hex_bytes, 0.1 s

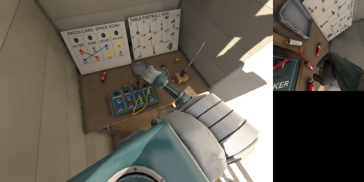R 184 597 387, 50 86 -13, 22 2 98, 14, tips 15 27 124, 15 67 125, 6 43 74, -10 41 66, -21 39 59. Head -30 63. Camera 1397, 0 89 45, 100 0 0

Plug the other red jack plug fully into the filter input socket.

81C81981F8037D6812DB2800800800800800800800800800800800800800800800800800
